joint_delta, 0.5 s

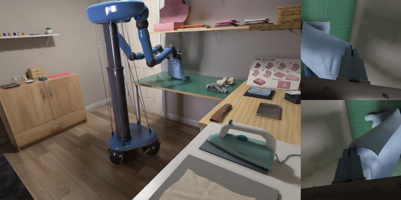R joints 9 7 110 8 -65 -99, 631 -272 1066, 79 0 -62, -62 0 -79, 2. L joints -40 24 86 -33 -69 -49, 631 -102 1066, 79 0 -62, 62 0 79, 2. Torso joints 787. Base. Camera -1194 -1401 1380, 70 62 -36, 65 -76 -6

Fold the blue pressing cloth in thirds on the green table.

R500500503500497500498 L500499503500498499499 B500500500
